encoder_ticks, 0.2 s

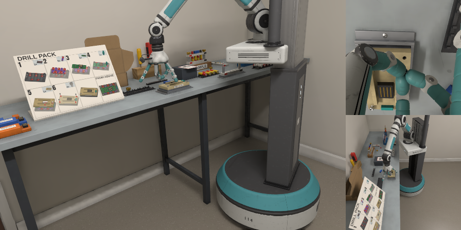R joints -42 35 100 0 44 114, 468 367 886, 0 0 -100, 30 -95 0, 3, tips 0 -9 133, 101 -33 139, 6 8 133, -6 6 133, -94 -31 143. Torso joints 668. Base. Camera -376 1472 1183, 54 -77 -34, -83 -55 -8
1572,2450,3189,2050,2552,3349,3,0,-9,133,101,-33,139,6,8,133,-6,6,133,-94,-31,143,668,0,0,2048

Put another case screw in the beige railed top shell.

1573,2461,3186,2051,2543,3346,0,0,-5,130,102,-33,138,4,6,131,-3,4,130,-94,-31,143,668,0,0,2048
